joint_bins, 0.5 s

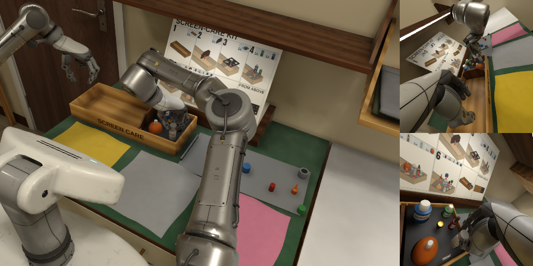R joints 111 18 -88 66 -101 101 -66, 645 76 102, 4 -3 -100, 67 -74 5, 13, tips 16 37 134, 27 69 135, 7 64 135, -11 46 61. L joints 58 76 -21 93 110 -90 -25, 621 411 190, -1 0 -100, -50 86 0, 35, tips 14 -25 134, 25 -76 135, 7 -76 135, -11 -43 71. Torso joints 500. Base. Camera -114 -281 800, 72 24 -65, 39 -92 9

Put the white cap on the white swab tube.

126 127 127 128 127 127 129 0 128 129 128 128 127 128 128 128 128 128 128 127 129 127 128 127 128 128 128 86 128 128 128 128 128 128 128 128 128 128 128 128 128 128 128 128
